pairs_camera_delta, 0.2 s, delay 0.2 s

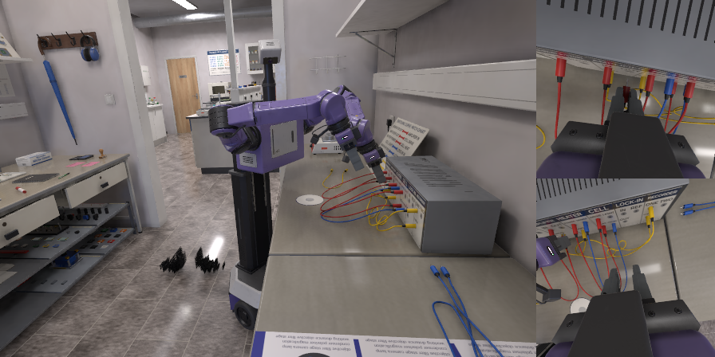R 284 -45 940, 48 85 22, -14 32 -94, 26. L 429 1 1124, 47 86 21, -15 31 -94, 11. Base. Camera 486, -6 -95 -31

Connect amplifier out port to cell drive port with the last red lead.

R: position x=-4 y=-1 z=-2 rotation rx=+0.0 ry=-0.1 rz=+0.3 | L: position x=+5 y=-1 z=-1 grip=-11 | base forward=+0 left=+0 turn_left=+0.0
